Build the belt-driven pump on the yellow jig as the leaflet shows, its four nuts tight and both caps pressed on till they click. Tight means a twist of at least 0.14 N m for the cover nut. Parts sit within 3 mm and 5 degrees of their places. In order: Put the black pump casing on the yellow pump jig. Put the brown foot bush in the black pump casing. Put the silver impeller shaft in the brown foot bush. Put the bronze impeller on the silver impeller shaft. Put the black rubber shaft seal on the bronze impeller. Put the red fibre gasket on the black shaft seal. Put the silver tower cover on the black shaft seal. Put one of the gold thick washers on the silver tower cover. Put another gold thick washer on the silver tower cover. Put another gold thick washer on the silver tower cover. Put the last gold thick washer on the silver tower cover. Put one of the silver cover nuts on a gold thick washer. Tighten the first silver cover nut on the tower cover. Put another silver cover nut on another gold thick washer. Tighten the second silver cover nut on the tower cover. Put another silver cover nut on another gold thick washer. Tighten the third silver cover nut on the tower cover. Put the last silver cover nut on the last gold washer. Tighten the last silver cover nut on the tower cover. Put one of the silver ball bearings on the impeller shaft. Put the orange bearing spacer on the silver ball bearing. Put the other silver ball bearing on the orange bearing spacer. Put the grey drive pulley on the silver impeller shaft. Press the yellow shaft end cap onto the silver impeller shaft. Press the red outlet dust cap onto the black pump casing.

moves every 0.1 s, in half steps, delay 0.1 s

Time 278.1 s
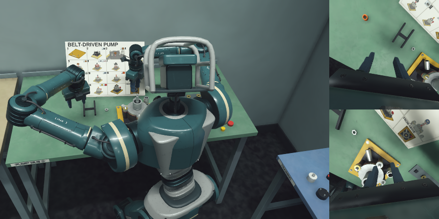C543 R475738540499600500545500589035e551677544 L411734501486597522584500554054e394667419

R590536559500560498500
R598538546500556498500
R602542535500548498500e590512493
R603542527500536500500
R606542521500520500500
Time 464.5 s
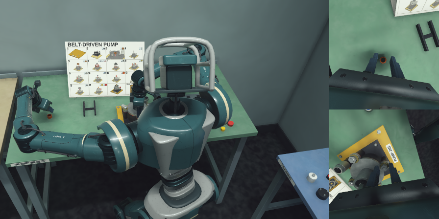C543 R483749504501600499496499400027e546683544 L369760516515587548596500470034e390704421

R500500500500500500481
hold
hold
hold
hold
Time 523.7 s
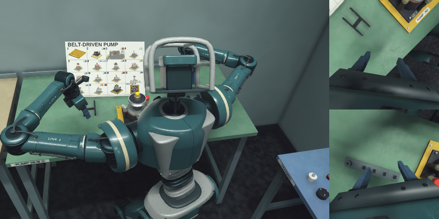C543 R543733545518597481426500432075e605687533 L421733488519597517568500426075e388690407

done
